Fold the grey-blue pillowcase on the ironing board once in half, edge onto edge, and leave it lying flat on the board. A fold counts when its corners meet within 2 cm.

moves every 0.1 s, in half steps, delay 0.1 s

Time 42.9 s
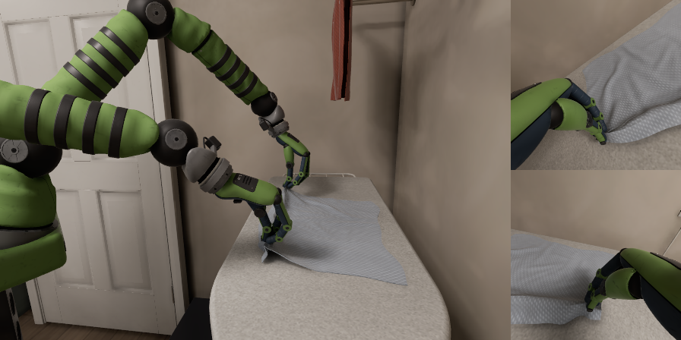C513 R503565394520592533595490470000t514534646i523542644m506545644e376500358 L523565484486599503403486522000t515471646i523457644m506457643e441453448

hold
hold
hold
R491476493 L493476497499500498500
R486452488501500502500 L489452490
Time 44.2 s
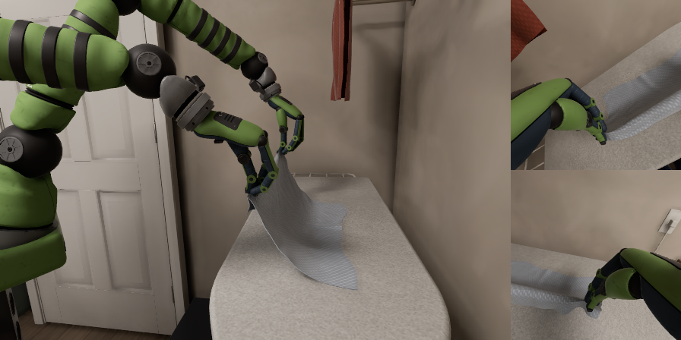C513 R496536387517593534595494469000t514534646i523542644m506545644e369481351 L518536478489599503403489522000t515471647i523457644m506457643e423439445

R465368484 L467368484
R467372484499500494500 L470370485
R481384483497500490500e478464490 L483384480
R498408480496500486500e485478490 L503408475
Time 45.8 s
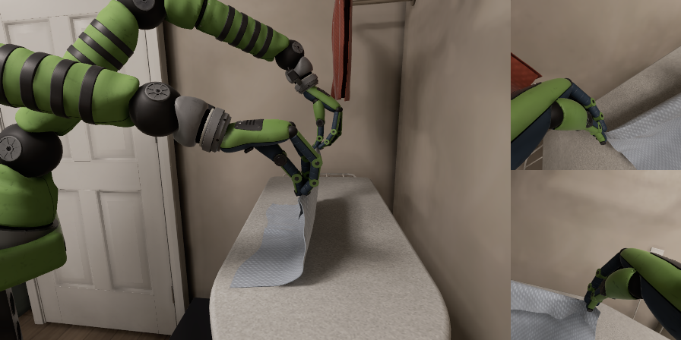C513 R518537376554582521584452473000t514534646i524542644m506545644e372488359 L543535467489599502403489522000t515471647i523457644m506457643e440449441

R521540497493500481500 L531536493
R517538497492500479500 L526534494
R512536497492500479500t501504500 L519534493
R508532498493500476500t501505500i498496498 L513534495
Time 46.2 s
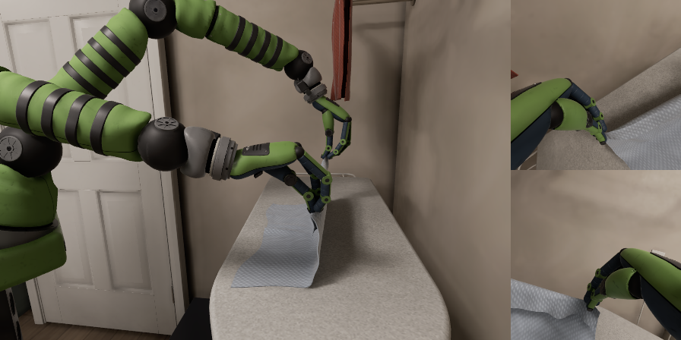C513 R522544375561577519578443475000t515535646i524542644m506545644e374498371 L549541465490599502403490522000t515471647i523457644m506457643e445454441

R508528498492502475500t501506500m500498499 L511534496
R502530496495502484500t501507500i497495498 L502536496501500502500
R495530496498500501500t501508499i497494497m500497499 L491542496502500508500
R485528495505500516500t501507499i498498497m500498499 L476540498503500512500
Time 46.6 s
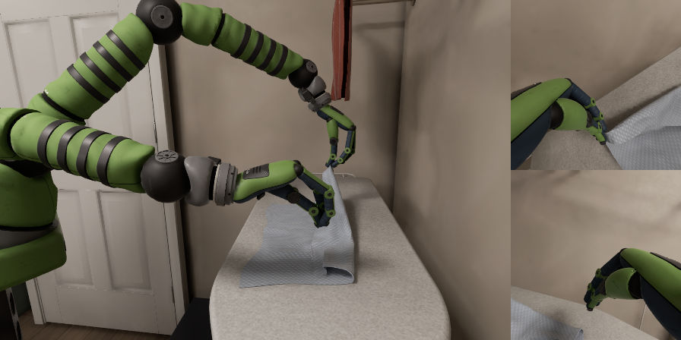C513 R524550375570570517572434477000t514535646i524542645m506544643e374511382 L551547465490599502403489522000t515471647i523457644m506457643e448457440

R477524493508500525500 L467532499503500512500
R473518498510500529500t501505500i499499498 L462526502503500512500
R469512500508500530500t501502500i499499499m500499499 L460522503503500512500
R467508503507500528500t500501500m500499500 L458520504502500511500
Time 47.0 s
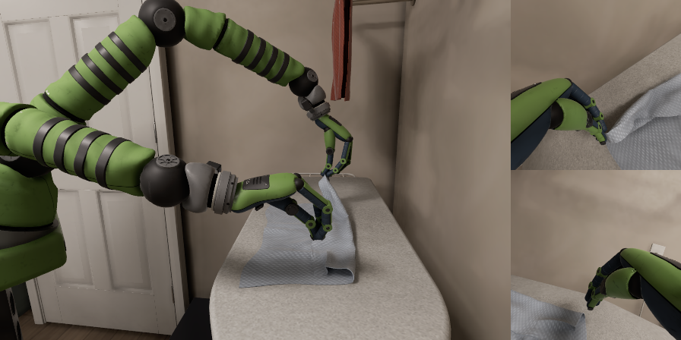C513 R522556374562576519578443474000t514536645i523544644m506545644e375506377 L547553464483599504404483522000t515471647i523457644m506457643e449458440

R465502504508500525500t500502500i500498499 L456520505502500508500
R465500507508498525500 L455518506501500506500
R457504507510498529500e500478391 L446520507501500506500
R449510507513498537500e499492396 L433524509
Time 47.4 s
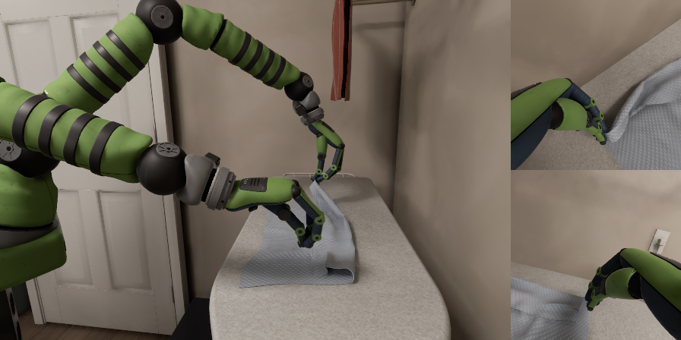C513 R517558374550584522585456471000t514536646i524545644m506545644e375497362 L541556465478598505405478522000t515471647i523457644m506457643e448457439

R438516509516498542500 L423530511
R433524512516498546500 L417532512500500500500
R434524511515498545500 L421530512
R442524512515498540500 L430526511
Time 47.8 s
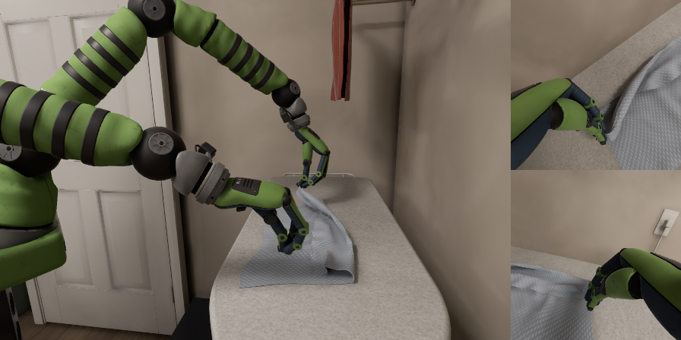C513 R508561375533590528592476469000t514536646i524545644m506545644e374495348 L530561467477597505405476522000t515471647i523457644m506457643e443453441

R456518508510498529500 L449518507
L468510505
hold
R494500501502500503500
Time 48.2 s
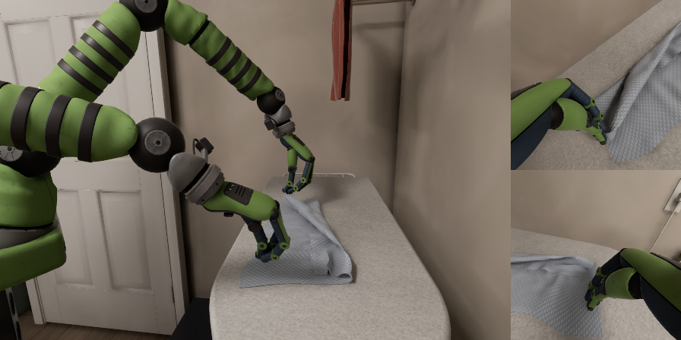C513 R500565377516593534595495469000t514536646i524545644m506545644e374496343 L521565468477597505405476522000t515471647i523457644m506457643e439449443

R496498500501500502500
Rm499499499
hold
Ri499498499
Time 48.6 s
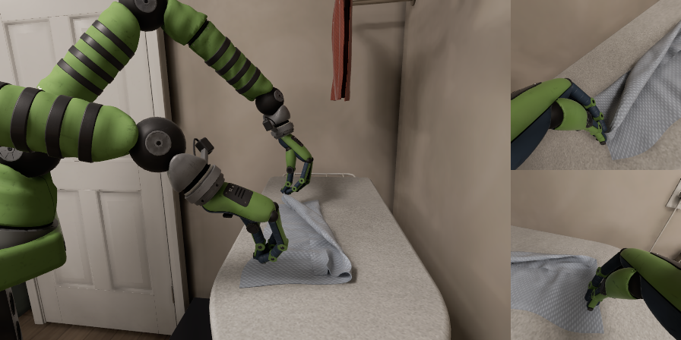C513 R499565377514593534595497469000t514536646i524545644m506545644e374497343 L521565468477597505405476522000t515471647i523457644m506457643e439449443

R491488489t501499500i500501500m500502500 L492496502
R479476473t500488501i500512501m501511501 L481496507501500502500
R464460447t500477501i499516500m501525503 L466496513502500503500
R448448424t500477500i500521500m500518499 L453498519501500506500
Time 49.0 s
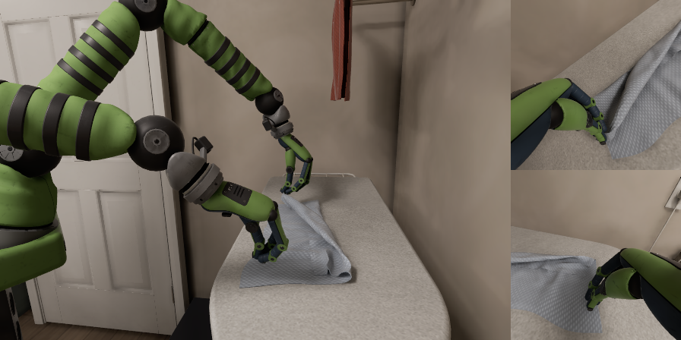C513 R499564375514593535595497469000t514533646i524548644m505548644e374495341 L520565469477597505405476522000t515471647i523457644m506457643e439449443

R436442405i500516500m500514499 L443504522
R428446394i500510500 L440514524500500504500
R423454390m500504500 L453524519
R419460388e431440404 L478536511
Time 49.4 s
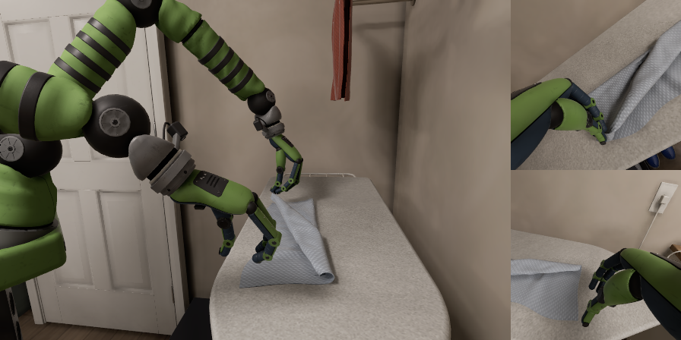C513 R490556362515593534595496469043t514512646i524570644m506570644e366482330 L512566472474596506406473522000t515471647i523457644m506457643e436447444

R418468386 L502538503
R420472385 L515534498
R426478395 L517524497
R435480411 L515516498
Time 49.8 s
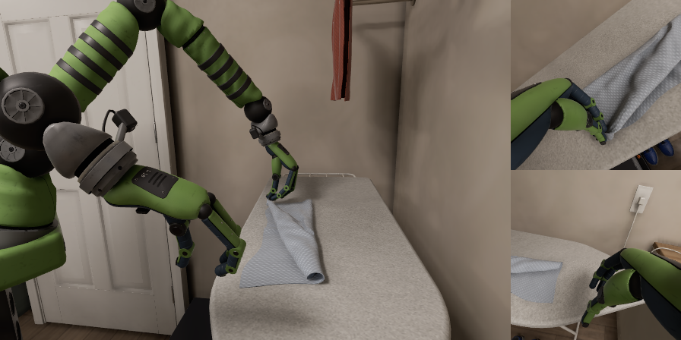C513 R478551344515593534595496469045t514511646i523571644m506571644e355473315 L511571473473596506406472522000t515471647i523457644m506457643e438449445

R450486436 L511510498
R469492463
hold
hold
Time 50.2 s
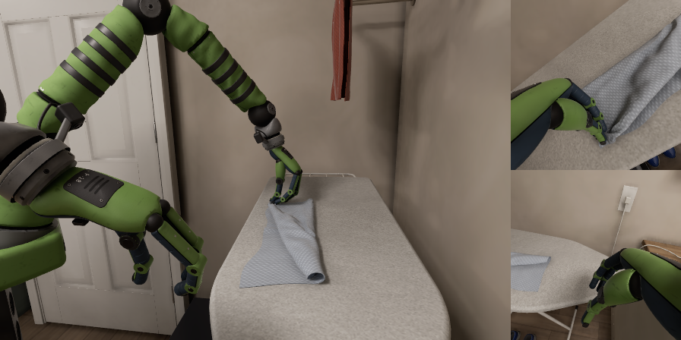C513 R470549332515593534595496469045t514511646i523571644m506571644e346469306 L513574473473596506406472522000t515471647i523457644m506457643e441451445

R497498499
hold
hold
L502484499501500497500
L511466498499500494500
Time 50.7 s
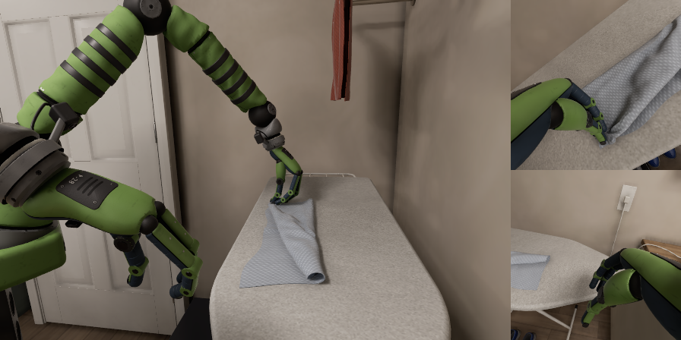C513 R469549332514593535595497469045t514511646i523571644m506571644e346469306 L513574472473596506406472522000t515471647i523457644m506457643e441451445

L526440496498500489500
L542416492496500486500
L560400487496500481500
L579398483495498480500
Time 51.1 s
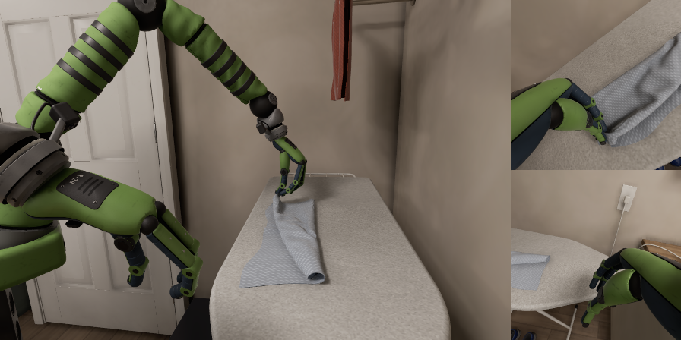C513 R469549332514593535595497469045t514511646i523571644m506571644e346469306 L518565472478598505405478522000t515471647i523457644m506457643e438449445

L595408480495498480500
L612426477495500480500
L623454476496500481500
L628482477497500483500
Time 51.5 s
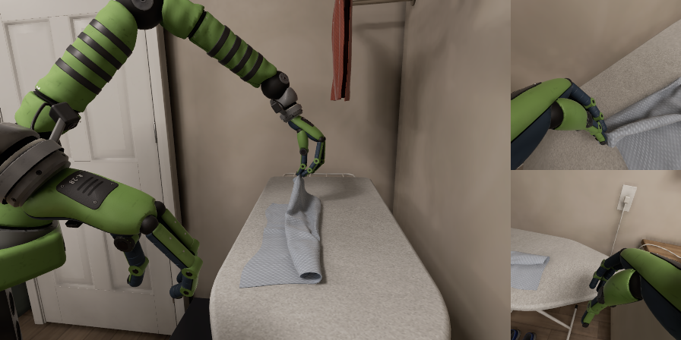C513 R469549332514593535595497469045t514511646i523571644m506571644e346469306 L531553469488599503403487522000t515471647i523457644m506457643e438448444

L628518480498500485500
L620548482498500485500
L600570487496500486500
L572584492498500489500
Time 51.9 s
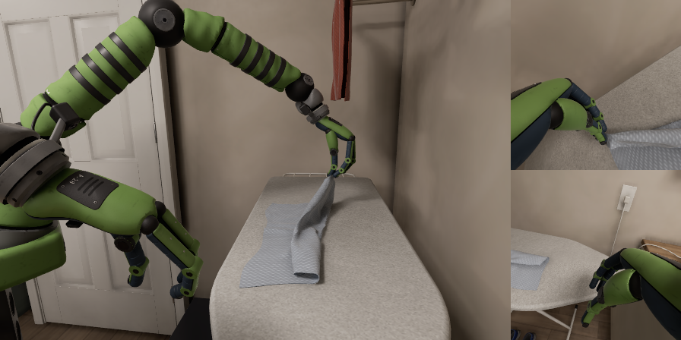C513 R469549332514593535595497469045t514511646i523571644m506571644e346469306 L552553465495600501403495522000t515471647i523457644m506457643e449459443

L543582498
L521572499
L507550500
L501526502
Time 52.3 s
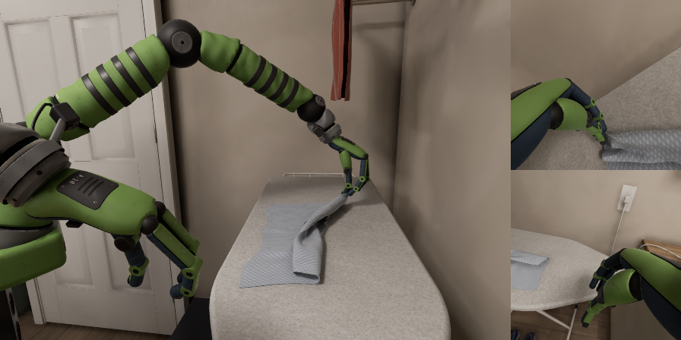C513 R469549332514593534595497469045t514511646i523571644m506571644e346469306 L562567464499600500402499522000t515471647i523457644m506457643e457470444

hold
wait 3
Rt500501500i500499500m500499500
R502498508500498500500t500505501i500494500m500495500 Lt501493500i499502499m500500499
R509500515500496500500 Lt501500500i500493500m500492500
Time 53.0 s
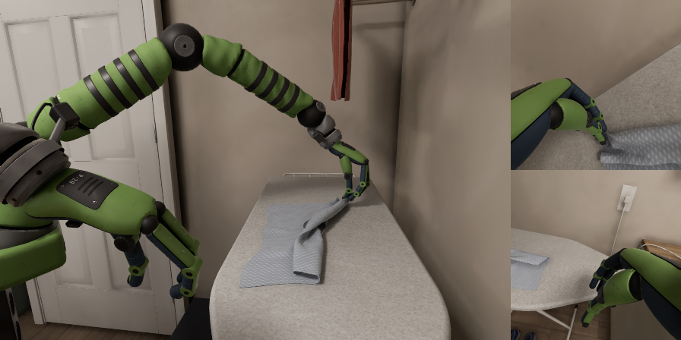C513 R469549332514593535595497469044t514511646i523571644m506571644e346469306 L563570464500600500402500522000t515471647i523457644m506457643e458471445

R518502526497492499500t500505500i500494500m500495500 Lt500506500i500485500m500484500
R524506532497490499500i500495500m500495500 L498494501t500509500i500484500m500484501
R532506539497486499500t500503500m500495500 L497490499t500508500
R538508547497484499500t500501500m500499500 L496482500
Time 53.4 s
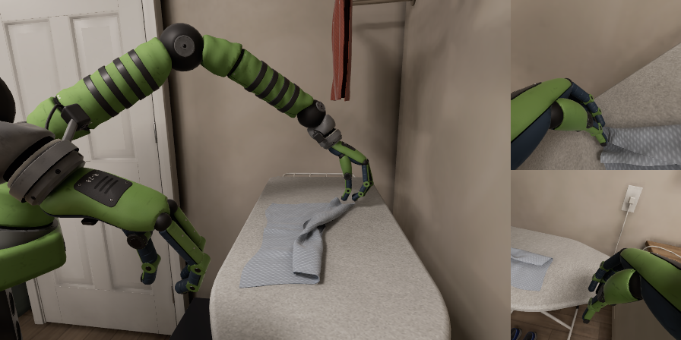C513 R472549335513593534596497472032t515517647i523563644m506565644e349471307 L563570464500600500402500522017t515475647i523444644m506443643e458471445

R544510555497482499500t500505500i499496499m500499499 L488468503
R549512562497480499500t500501500i500499500m500499500 L479454508
R552516564497478499500t500501500i500499499 L459440513499500503500
R553518566497478499500t500501500i500502500 L437436515500498504500
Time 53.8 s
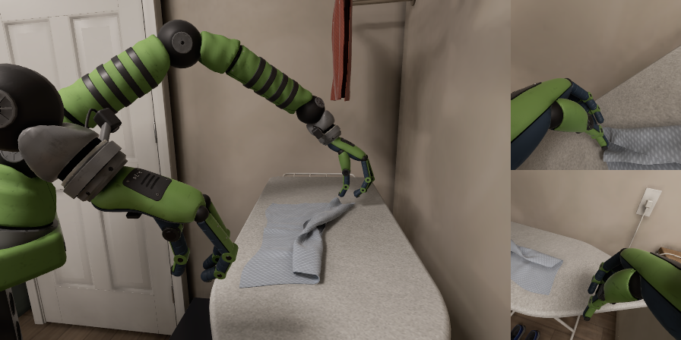C513 R479551343510594534598496481025t515521647i523559644m506562643e356479310 L562566465500600501402500522025t515479647i523439644m506439644e456469445

R552522564497484499500t500501500 L412442517501496509500
R550524564500490500500 L394456517502494511500
R545526559 L381474520501494513500
R541526553 L375488521501496513500
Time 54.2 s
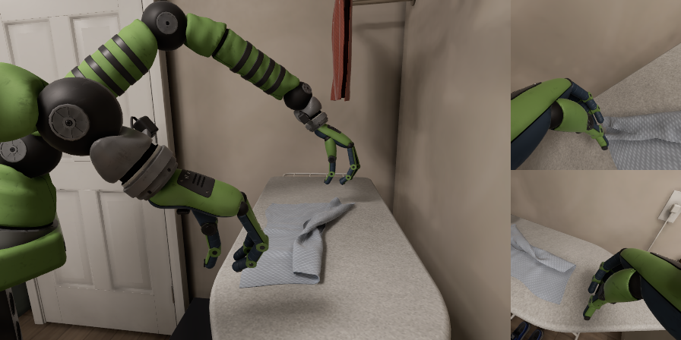C513 R487555353506594534600497491025t515521647i523561643m506561644e365490317 L550558467497600501402497520025t515479647i523439644m506439644e448458445

R533524543 L374502519
R526520536499500498500 L379514519
R522516529 L391520516
R516514523 L405522512
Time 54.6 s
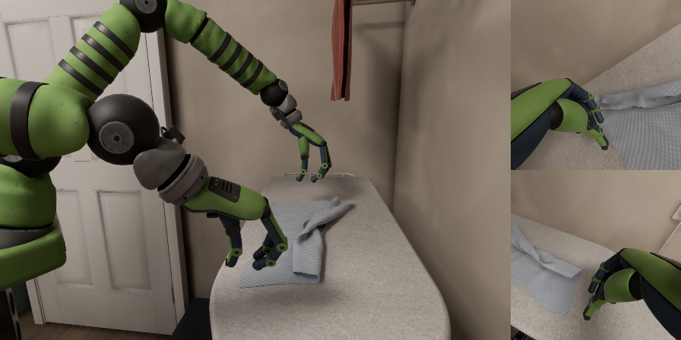C513 R494559360505594534600497492025t515521647i523561643m506561644e371498326 L531557470492600501402492518025t515479647i523439644m506439644e437449446

R514512520 L425520510
R509508515 L444516508
R506504510 L464510505
hold
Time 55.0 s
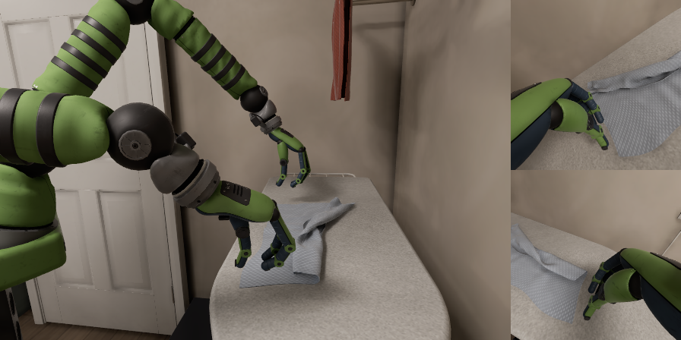C513 R496561363506594534600497492025t515521647i523561643m506561644e373502331 L519561472491600501402491518025t515479647i523439644m506439644e431444448

hold
hold
hold
R496500505 L497500499
R497512518501502502500 L497512495
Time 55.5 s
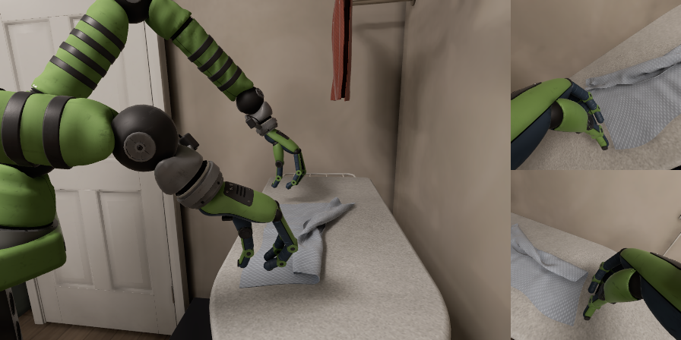C513 R497561364506594534600496492025t515521647i523561643m506561644e374502332 L516562472491600501402491519025t515479647i523439644m506439644e430444448

R500526535502504503500 L496526489
R500540547503504505500 L495540484
R500546551503504505500 L494544482
R500542547503504505500 L495538484502500499500
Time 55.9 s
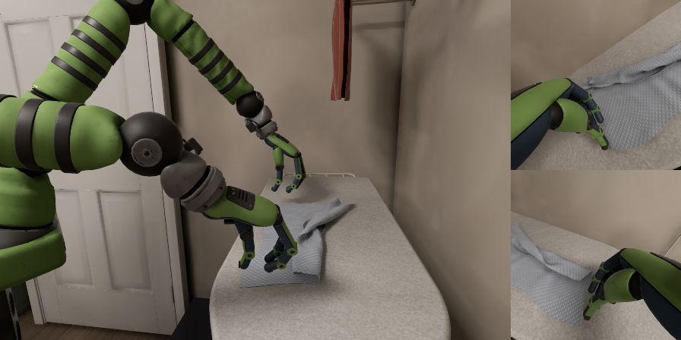C513 R497565368505594534600498491025t515521647i523561643m506561644e375504335 L516565471491600501402491518025t515479647i523439644m506439644e431445448

R499538538502504503500 L493532488
R499530526 L495524491
R499522517501502502500 L495520496
L496514498
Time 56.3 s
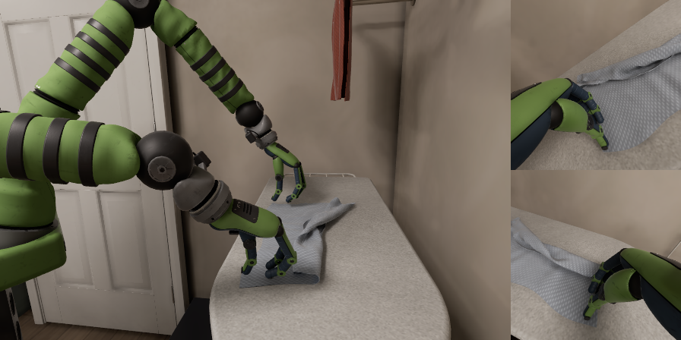C513 R498571375503593536599501489025t515521647i523561643m506561644e376508340 L516571469491600502402491518025t515479647i523439644m506439644e433447449

R496506505 L497510499
L496506500
R497502502 L496506500
R497502502
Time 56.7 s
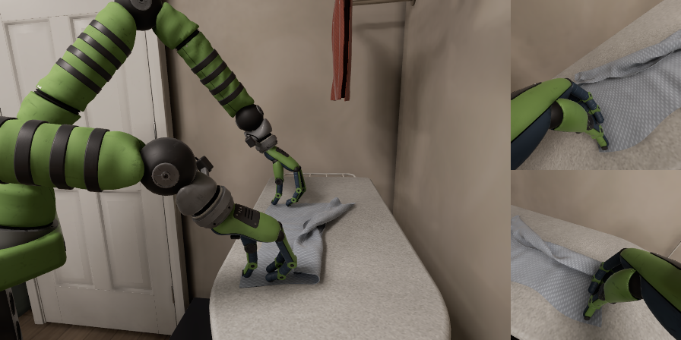C513 R498573376503593536599501488025t515521647i523561643m506561644e377510341 L515573469491600502402491518025t515479647i523439644m506439644e434447449

R495504503
R491504505496500500500 L498500501
R488504507492500502500 L498502501
R483504510489500504500
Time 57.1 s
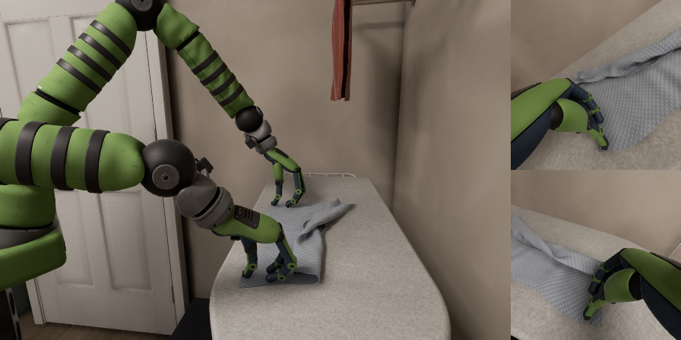C513 R498574376503593536599501488025t515521647i523561643m506561644e377510341 L515574469491600502402491518025t515479647i523439644m506439644e435448450

R477504512484500508500 L497502502
R473502514479498508500m501499500
R470502516477498509500 L496504500
R470502516477498509500 Lm500499500
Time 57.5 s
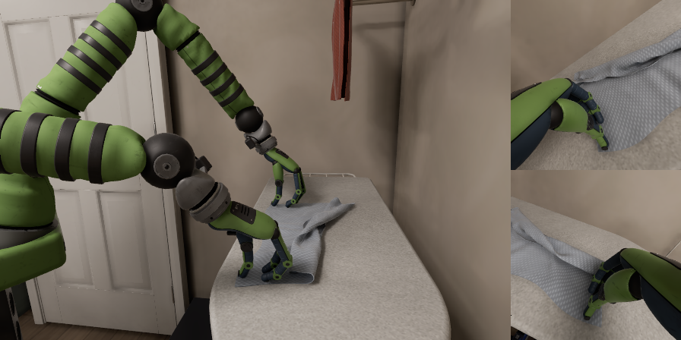C513 R496574377501596528599503488025t515521647i523561643m506561643e376506343 L515574469491600502402491518025t515479647i523440643m506440644e435448450

R469502514477500509500t500499500 Li500499501
R474502511481500507500 L496502500
R477502509484500505500m499500501
Rt500498500
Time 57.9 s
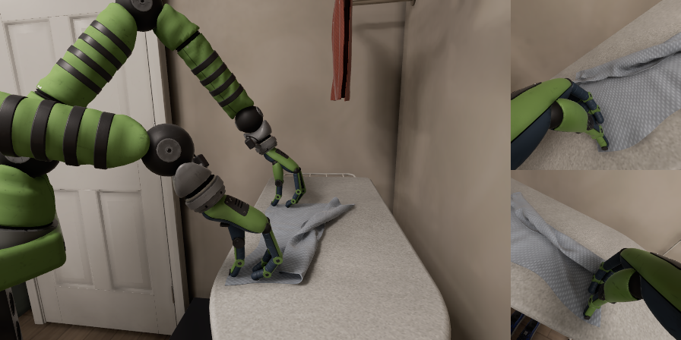C513 R492574378497598518599505488024t515522647i523561643m507561643e376502347 L515574469492600502402491518025t515479647i523440643m506439643e435448450

L497502502501500502500t499500500
R492504502t500498499
Li500498501
hold
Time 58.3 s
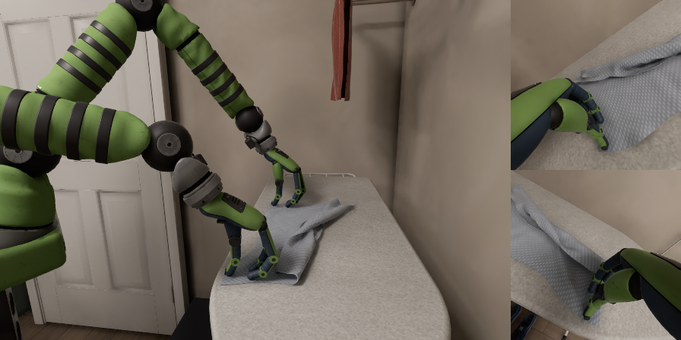C513 R490574379496599513599506488026t515521647i523561643m506561644e376500349 L515574469491600502402491518025t515479647i523440644m506439643e435448450

hold
R496504500499500503500t500502500i500498500m500497500 Lt500497500i500502500m500502500
Rt500505500i500496500m500495500 L498504501t501495500i500505500m500505500
R497506502500498504500m500495500 L498504501499500503500
Rt500505500i500496500m500495500 L498504501t500495500i500505500m500505500
